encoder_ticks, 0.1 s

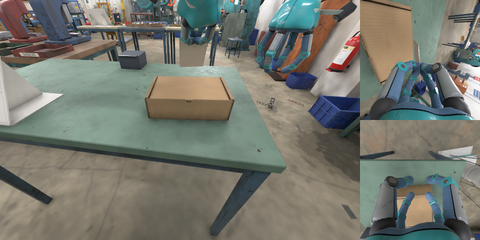R joints 72 51 -64 88 84 -92 -76, 514 -242 156, 0 -1 -100, -60 80 -1, 39, tips 0 -26 123, 27 0 123, 0 26 123, -26 0 123. L joints 102 19 -93 90 54 -74 -33, 542 -38 213, 71 -1 -70, 51 70 51, 0, tips 0 6 123, 8 0 121, 0 -7 122, -7 0 122. Torso joints 485. Base. Head 0 40. Camera 162 0 268, 77 0 -64, 0 -100 0
2864,2624,1325,3049,3003,1005,1180,39,0,-26,123,27,0,123,0,26,123,-26,0,123,3209,2259,988,3069,2662,1203,1676,0,0,6,123,8,0,121,0,-7,122,-7,0,122,485,0,0,2048,2047,2503

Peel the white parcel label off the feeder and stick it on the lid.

2861,2630,1326,3055,3004,1005,1181,39,0,-26,123,27,0,123,0,26,123,-27,0,123,3210,2246,991,3056,2662,1213,1663,0,0,0,119,2,0,118,0,3,116,3,0,117,485,-2,0,2052,2047,2502
